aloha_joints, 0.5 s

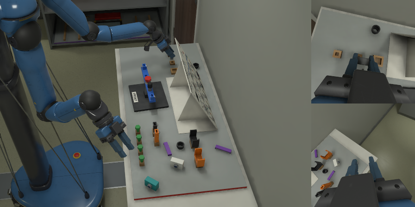R joints 41 -3 137 -1 -91 1, 391 -503 299, 50 -47 -73, -68 -73 0, 33. L joints 13 25 63 9 -55 -15, 694 328 95, 56 1 -83, 1 -100 0, 31. Torso joints 751. Base. Camera 387 -1350 1348, 9 71 -70, 99 -12 0
[0.232, 0.439, 1.105, 0.154, -0.963, -0.268, 0.33, 0.721, -0.061, 2.396, -0.025, -1.586, 0.020, 0.35, 0.751, 0.000, 0.000, 0.000]

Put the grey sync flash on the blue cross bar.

[0.041, 0.162, 1.705, 0.012, -1.265, -0.005, 0.21, 0.720, -0.061, 2.397, -0.025, -1.586, 0.020, 0.35, 0.751, 0.000, 0.000, 0.000]
